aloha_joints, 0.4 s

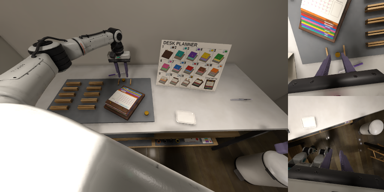R joints 119 74 -104 124 -76 97 -130, 350 -320 1031, 0 0 -100, 0 -100 0, 30. L joints 80 41 -85 52 86 -85 36, 588 394 876, -1 -2 -100, -43 90 -1, 44. Torso joints 379. Base. Head 24 52. Camera 139 31 1341, 57 25 -78, 41 -91 0
[1.403, 0.721, -1.475, 0.900, 1.499, -1.486, 0.624, 0.34, 2.072, 1.294, -1.815, 2.166, -1.328, 1.692, -2.272, 0.23, 0.379, 0.000, 0.000, 0.000, 0.420, 0.900]

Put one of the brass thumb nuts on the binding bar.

[1.384, 0.677, -1.479, 0.824, 1.478, -1.459, 0.668, 0.34, 2.071, 1.293, -1.815, 2.165, -1.327, 1.692, -2.272, 0.23, 0.379, 0.000, 0.000, 0.000, 0.420, 0.899]
